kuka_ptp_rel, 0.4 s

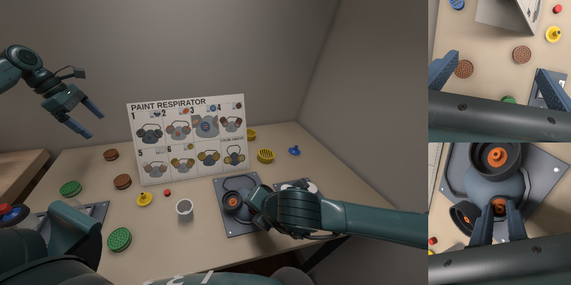R joints 75 24 -96 123 -136 75 -62, 385 21 908, 41 29 -86, -16 -91 -38, 19. L joints 116 93 -102 77 107 -95 -68, 378 574 1062, 24 -32 -92, -82 -58 -1, 110. Torso joints 410. Base. Head 23 38. Camera 109 34 1350, 72 31 -62, 39 -92 0

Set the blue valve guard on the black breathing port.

R: PTP_REL {A1 4.79, A2 5.32, A3 4.14, A4 5.93, A5 9.62, A6 3.21, A7 -2.19}
L: PTP_REL {A1 -3.77, A2 -0.31, A3 -3.16, A4 1.26, A5 1.33, A6 11.05, A7 0.12}
L: GRIP(84.8)
